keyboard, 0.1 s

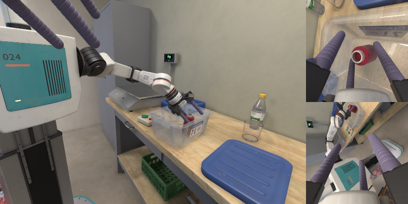R -120 -41 259, 32 67 67, 64 36 -67, 80. L 213 287 675, 69 72 -5, -42 35 -84, 82. Camera 379, 1 29 96, 100 -3 0

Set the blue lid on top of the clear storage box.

R> d15 f12 w4 k2 l2 L> d1 r16 s1 k1
